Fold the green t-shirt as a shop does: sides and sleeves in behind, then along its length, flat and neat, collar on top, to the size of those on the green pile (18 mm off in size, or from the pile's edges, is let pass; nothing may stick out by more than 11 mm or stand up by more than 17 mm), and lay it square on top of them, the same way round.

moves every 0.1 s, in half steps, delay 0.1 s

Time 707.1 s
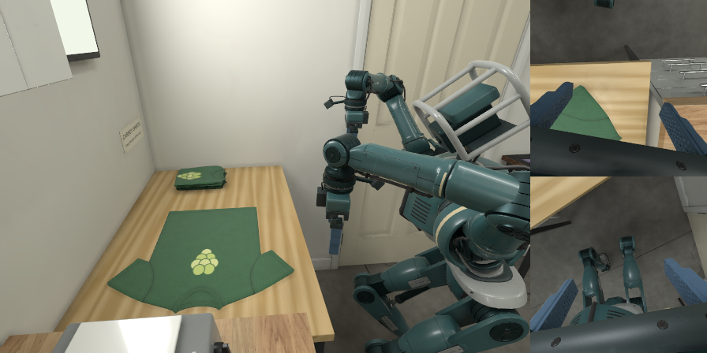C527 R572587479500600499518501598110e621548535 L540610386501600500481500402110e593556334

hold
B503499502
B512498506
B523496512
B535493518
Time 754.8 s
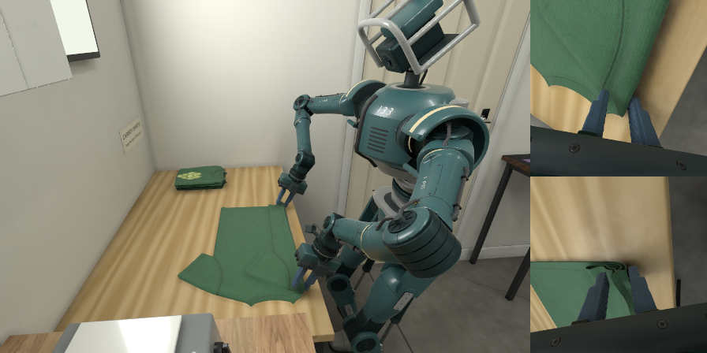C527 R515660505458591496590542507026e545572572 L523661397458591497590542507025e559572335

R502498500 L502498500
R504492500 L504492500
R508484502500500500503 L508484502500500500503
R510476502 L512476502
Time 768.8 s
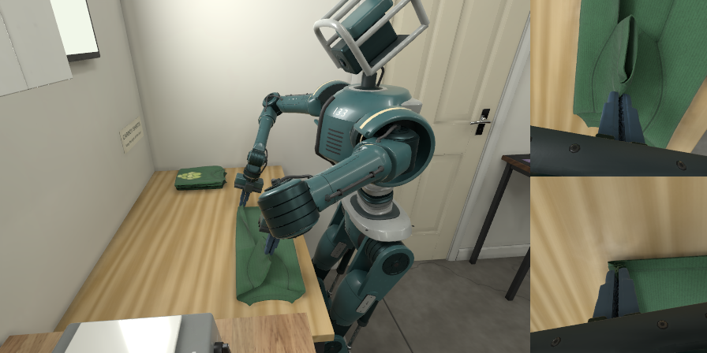C527 R475659504469595498595531507003e511569568 L502648417470595498595530507003e510565350

R504504500500500506500 L520532501500500506500
R504504500498500506500 L518532501500500504500
R502504502498500506500 L512528502500500504500
R500504502 L508526500498500504500
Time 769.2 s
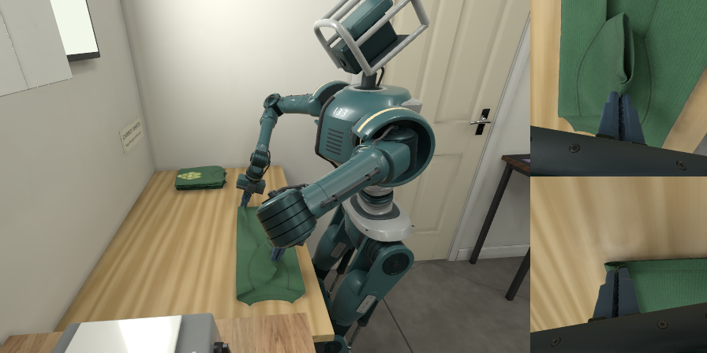C527 R476660504466594497594534507003e511570568 L507655418466594498594534507003e509571352

R500504500500500504500 L504522500498500504500
L502518500
R500502500500500502500 L500514498500500502500
R500500500500500502500 L500512498
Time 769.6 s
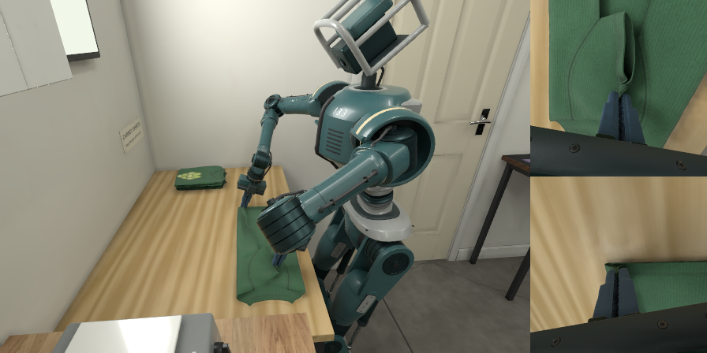C527 R476660504464593497593536507003e512571568 L508659418464593497593536507003e509576353

L500506500
hold
hold
hold
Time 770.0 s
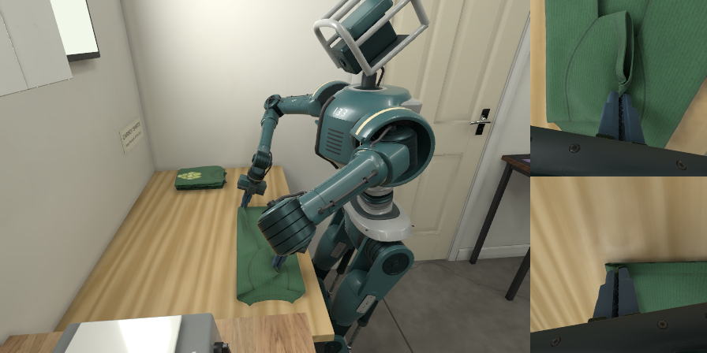C527 R476660504463593497593537507003e512571569 L508661418463593497593537507003e509577353

hold
hold
hold
hold
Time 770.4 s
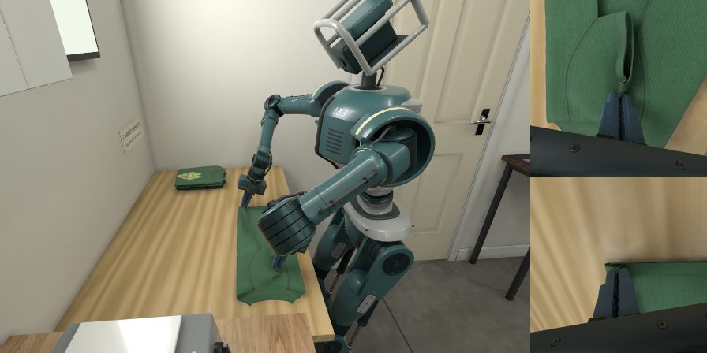C527 R476660504463593497593537507003e512571569 L508661418464593497593537507003e509577353

hold
hold
hold
hold
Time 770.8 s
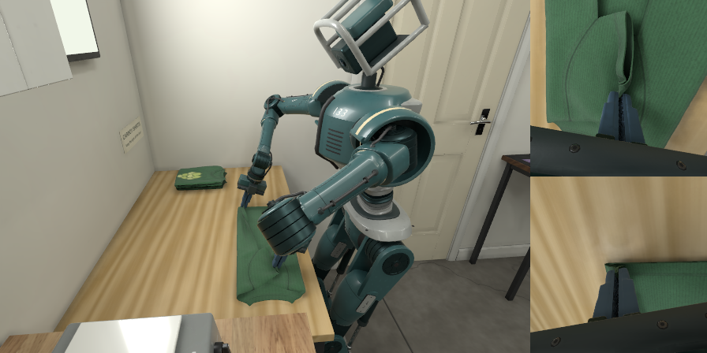C527 R476660504463593497593537507003e512571569 L508661418464593497593537507003e509577353

R500500500500500500513 L500500500500500500513
hold
L500498500
hold
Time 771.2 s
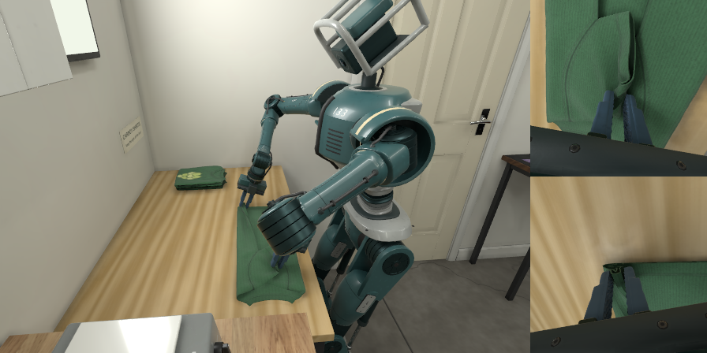C527 R476660504463593497593537507016e512571569 L508661418464593497593537507016e509577353

hold
hold
hold
hold
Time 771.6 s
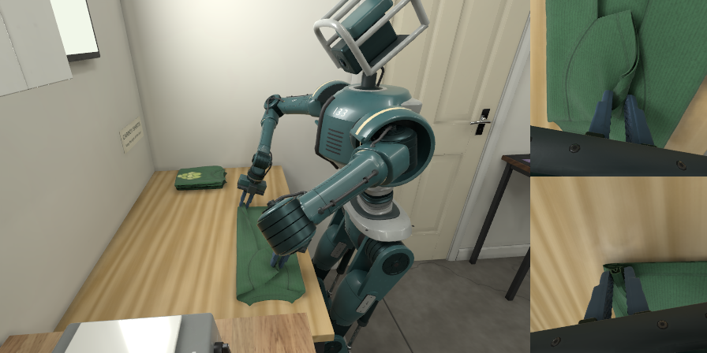C527 R476660504463593497593537507016e512571569 L508660418464593497593537507016e509577353

hold
hold
hold
hold
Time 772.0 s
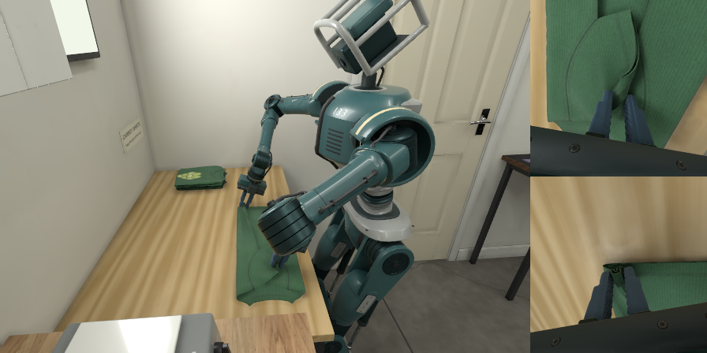C527 R476660504463593497593537507016e512571569 L508660418463593497593537507016e509577353

hold
hold
hold
hold
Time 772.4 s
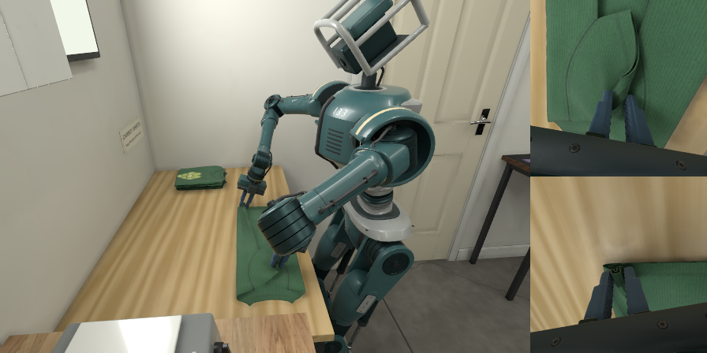C527 R476660504463593497593537507016e512571569 L508660418464593497593537507016e509577353

hold
hold
hold
hold
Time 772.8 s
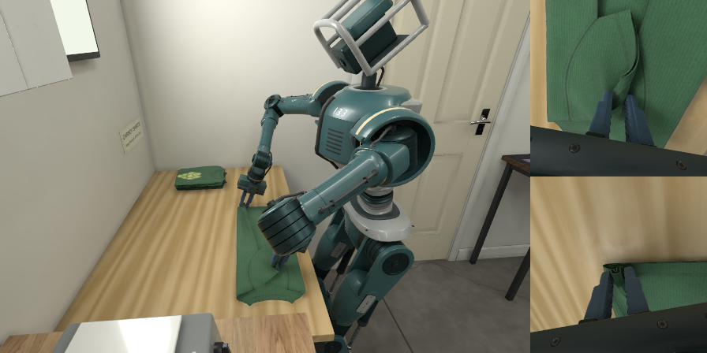C527 R476660504463593497593537507016e512571569 L508660418464593497593537507016e509577353

hold
hold
hold
hold
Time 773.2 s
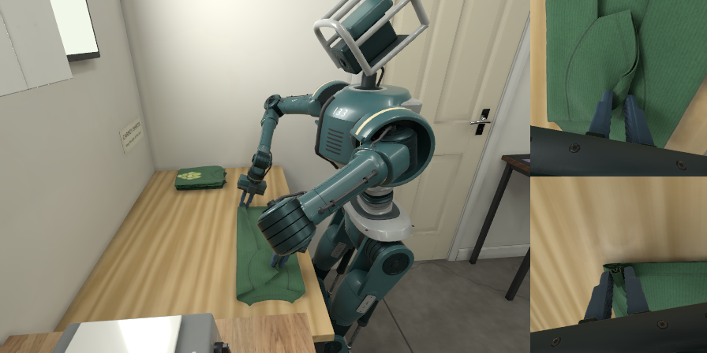C527 R476660504463593497593537507016e512571569 L508660418464593497593537507016e509577353

hold
hold
hold
hold
